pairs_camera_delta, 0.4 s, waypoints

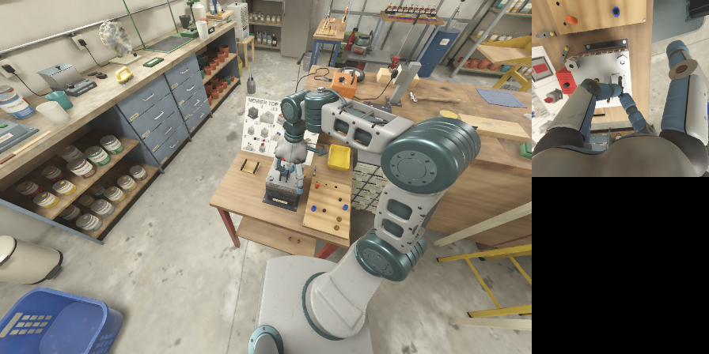R 85 -26 669, 0 60 80, -94 27 -21, 3, tips 0 -11 157, 97 0 156, 0 11 157, -98 0 155. Base. Camera 748, 0 -60 -80

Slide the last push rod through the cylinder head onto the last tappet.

position x=+0 y=+5 z=+7 rotation rx=-0.5 ry=-0.7 rz=+0.4 grip=-3 thumb thumb_x=+0 thumb_y=+7 thumb_z=-4 index index_x=+0 index_y=+0 index_z=+0 middle middle_x=+0 middle_y=-11 middle_z=-6 ring ring_x=+0 ring_y=+0 ring_z=+0 | base forward=+0 left=+0 turn_left=+0.0
